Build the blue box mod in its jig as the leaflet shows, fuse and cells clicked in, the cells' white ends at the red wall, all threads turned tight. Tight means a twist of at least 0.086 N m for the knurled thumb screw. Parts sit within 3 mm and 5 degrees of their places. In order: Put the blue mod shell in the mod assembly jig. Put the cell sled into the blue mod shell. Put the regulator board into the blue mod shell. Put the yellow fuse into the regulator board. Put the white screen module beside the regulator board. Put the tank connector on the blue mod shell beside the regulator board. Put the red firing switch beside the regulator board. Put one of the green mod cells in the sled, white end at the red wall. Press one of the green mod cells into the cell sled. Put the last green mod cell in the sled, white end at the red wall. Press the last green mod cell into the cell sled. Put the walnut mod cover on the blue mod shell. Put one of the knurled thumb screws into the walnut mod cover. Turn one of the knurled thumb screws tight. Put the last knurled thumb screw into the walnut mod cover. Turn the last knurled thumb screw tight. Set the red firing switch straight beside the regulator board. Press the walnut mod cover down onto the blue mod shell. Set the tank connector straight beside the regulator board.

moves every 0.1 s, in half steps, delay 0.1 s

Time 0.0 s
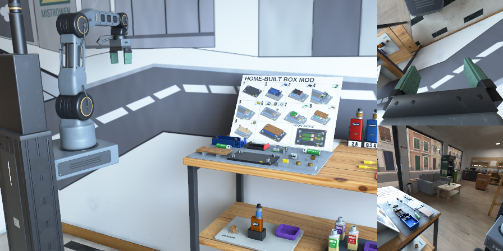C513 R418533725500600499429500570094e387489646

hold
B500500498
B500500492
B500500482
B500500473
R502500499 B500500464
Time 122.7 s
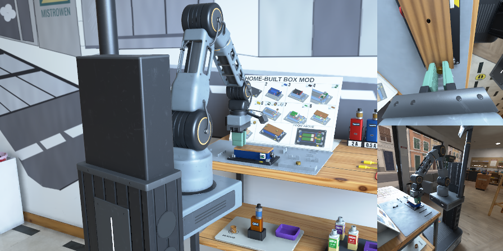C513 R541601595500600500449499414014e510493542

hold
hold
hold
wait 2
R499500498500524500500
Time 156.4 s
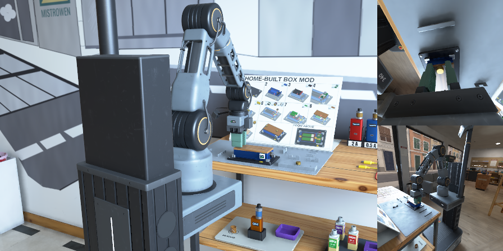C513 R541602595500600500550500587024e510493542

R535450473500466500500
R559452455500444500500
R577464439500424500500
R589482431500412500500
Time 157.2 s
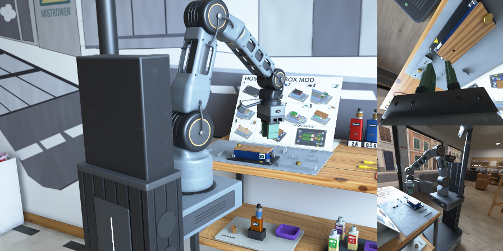C513 R568590574499600501461499592024e513491532

R580518440499422498500
R559536455499442498500
R535552473499464498500
R516554489499482498500
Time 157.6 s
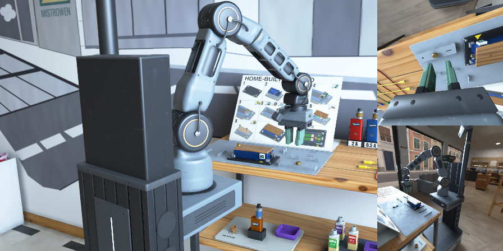C513 R583594562499600501418498558024e523494532

R505546497
R500534500
R498522501
R500512500
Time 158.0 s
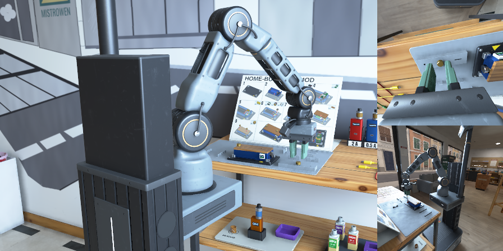C513 R585604560499600500414499551024e529497534

R500506500
hold
hold
hold
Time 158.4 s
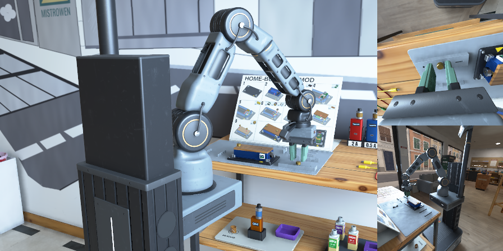C513 R585606560499600500414499551024e530497534

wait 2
R500508500
R500518500
R501520502
R501512502
R500506500
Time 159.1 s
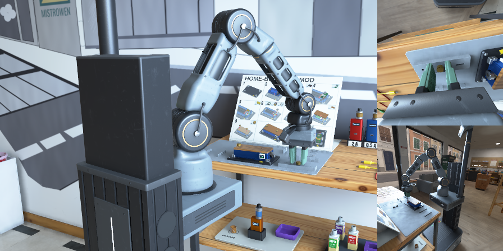C513 R585609560499600500414499551024e532498535

hold
hold
R500500500500500500484
hold
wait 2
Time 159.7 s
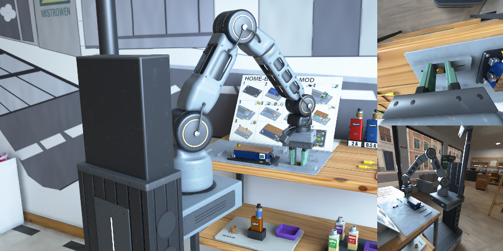C513 R585609560499600500414499551024e532499535

hold
hold
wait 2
R500494500
R500484500
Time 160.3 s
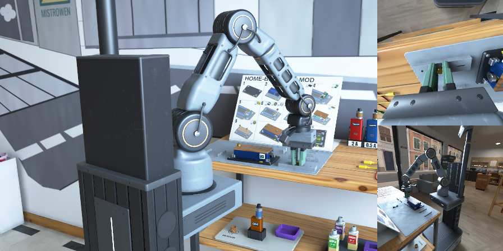C513 R585609560499600500414499551014e532499535

R498464501
R497446502500496500500
R490436510500482500500
R481442518498466501500
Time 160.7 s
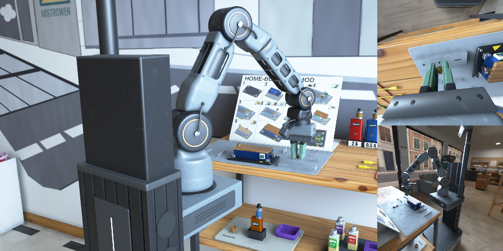C513 R585602561499600500413499550014e528496534

R467462530498442501500
R454482542500422500500
R447496546500412500500
R447498549501410502500
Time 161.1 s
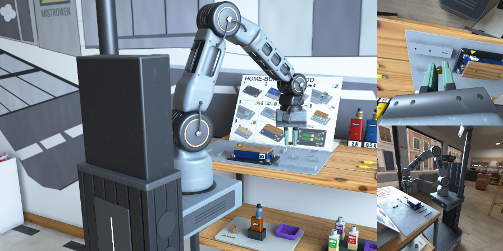C513 R578594567499600499401500511014e520493533

R447500549501408502500
R447500549500408500500
R449502545500412500500
R454502542501420502500
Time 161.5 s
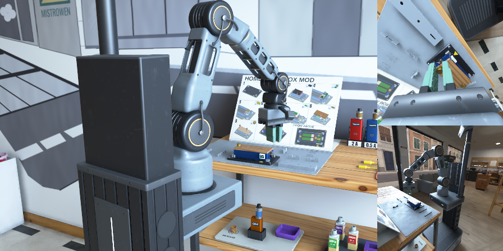C513 R567593577500600499415499447014e515492535

R467508530501442502500
R481514518503466501500
R493516507500484500500
R498516501
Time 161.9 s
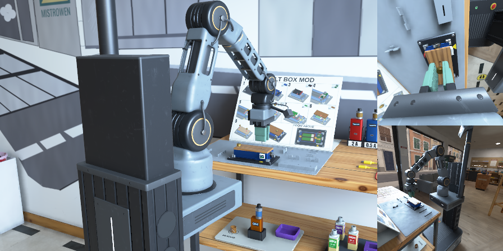C513 R560595584499600500447499415014e514492537

R500514500500500500500
R500508500
R500504500
R500502500
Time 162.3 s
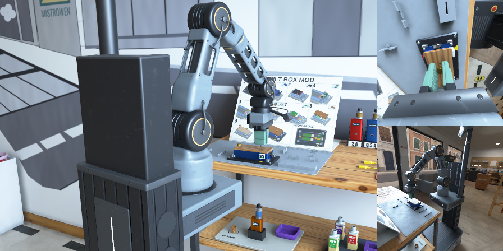C513 R559598584499600499449499414014e515493538

hold
hold
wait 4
R500502500
R500506500
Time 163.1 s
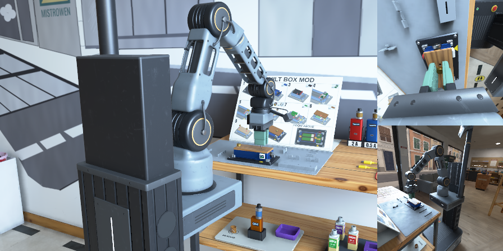C513 R559598584499600499449499414014e515493538

R500510500
R500512500
R500512500
R500510500
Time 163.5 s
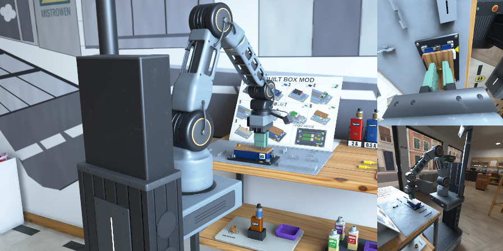C513 R559600584499600499449499414014e516493539

R500508500
R500506500
R500500500
hold
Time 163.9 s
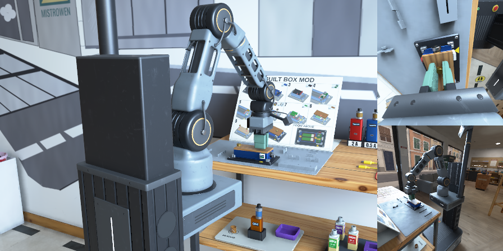C513 R559601584499600499449499414014e516494540

hold
hold
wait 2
R500500500500524500500
R500500500500552500500
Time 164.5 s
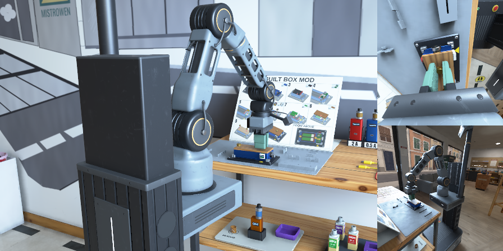C513 R559601584499600499447499415014e516494540

R500500500500580500500
R500500500500602500500
R499500498500614500500
R499500498500616500500
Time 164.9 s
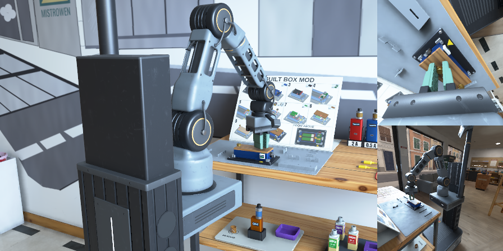C513 R559601584499600499407499463014e516494540

R500500500500616500500
R500500500500614500500
R500500500500614500500
R498500501500616500500
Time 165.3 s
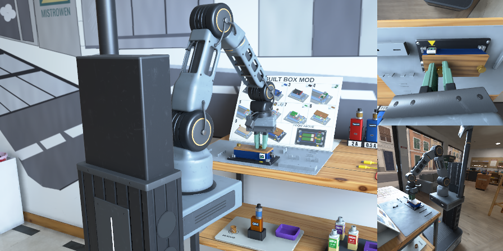C513 R559601584499600500411500546014e516494539

R498500501500614500500
R498500501500614500500
R498500501500616500500
R498500501500616500500
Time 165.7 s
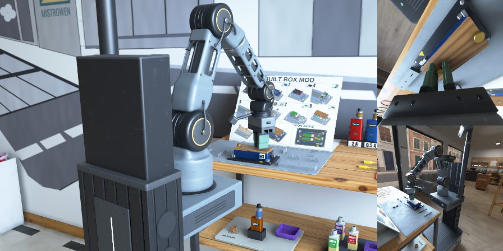C513 R559601584500600500476500597014e516494539

R498500501500614500500
R498500501500614500500
R500500500500616500500
R500500500500614500500
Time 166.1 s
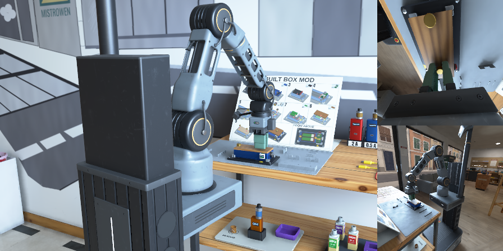C513 R559601584500600500558500582014e516494539

R500500500500614500500
R500500500500614500500
R500500500500614500500
R500500500500612500500
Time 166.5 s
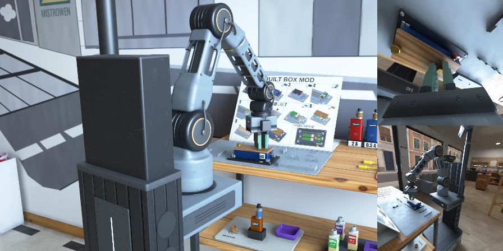C513 R559601584500600499599500511014e516494540

R500500500500592500500
R500500500500568500500
R500500500500536500500
hold
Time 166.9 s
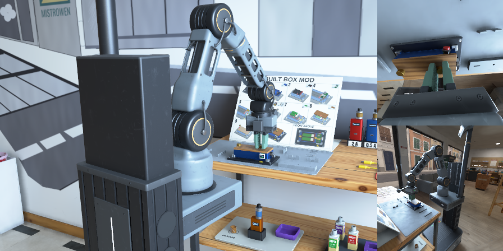C513 R559601584500600499588500452014e516494540

R500500500500502500500
hold
R500500500500500500510
R500500500500494500507
R500500500500486500500
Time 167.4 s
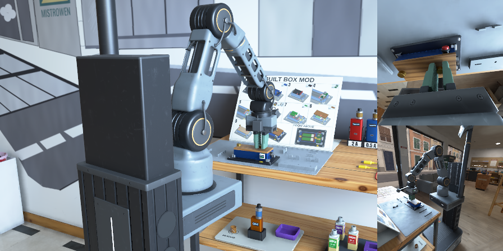C513 R559601584500600499587500450014e516494540

R500500500500466500500
R500500500500444500500
R500500500500418500500
R500500500500396500500
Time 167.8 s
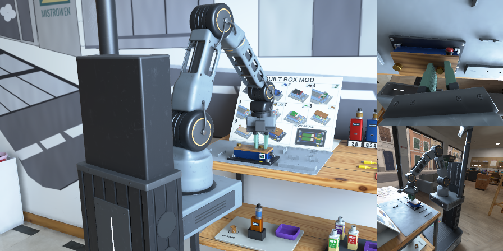C513 R559601584500600499598500480021e516494540

R500498500500388500500
R500498500500386500500
R500500500500384500500
R500500500500384500500
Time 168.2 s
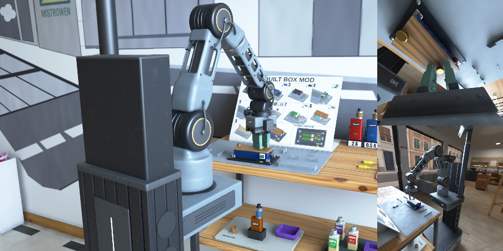C513 R559601584500600500581500559021e516494539

R499500498500386500500
R499500498500386500500
R500500500500386500500
R500500500498386501500
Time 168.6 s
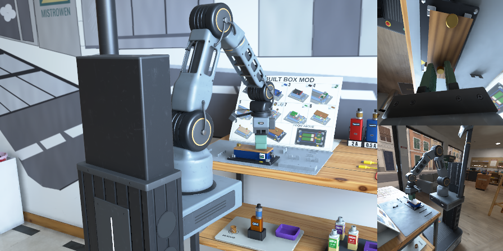C513 R559601584500600500509500600021e516494539

R500500500498384501500
R500500500500384500500
R501500502500384500500
R500500500500384500500
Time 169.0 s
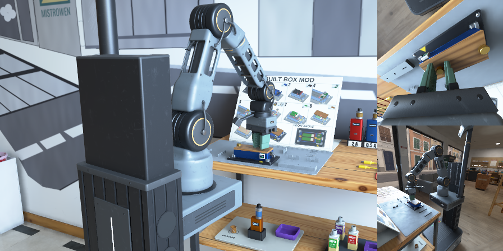C513 R559601584500600500431500572021e516494539

R500500500500386500500
R500500500500384500500
R500500500500384500500
R500500500500386500500
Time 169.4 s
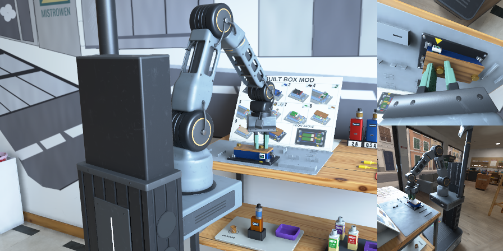C513 R559601584499600499400499494021e516494540

R500500500500386500500
R500500500500384500500
R500500500500384500500
R500500500500386500500
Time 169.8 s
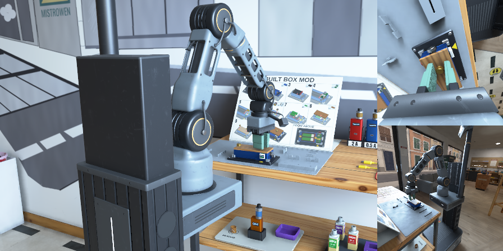C513 R559601584499600499439499421021e516494540

R500500500500386500500
R500500500500390500500
R500500500500408500500
R500500500500436500487
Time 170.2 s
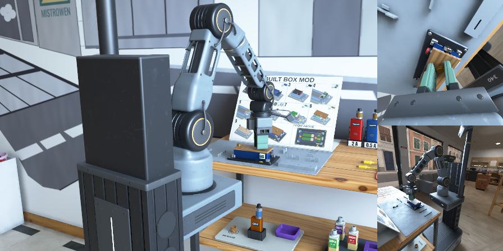C513 R559601584500600499516499401021e516494540

hold
R502500499500502500500
R502500499500532500500
R500500500500556500500
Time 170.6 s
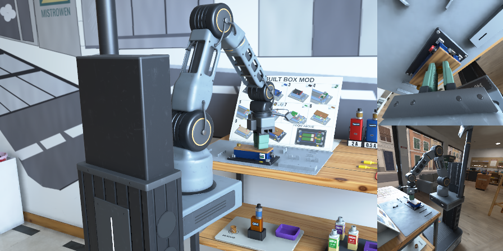C513 R559601584500600499530499405014e516494540

R500500500500582500500
R500500500500602500500
R500500500500612500500
R500500500500614500500
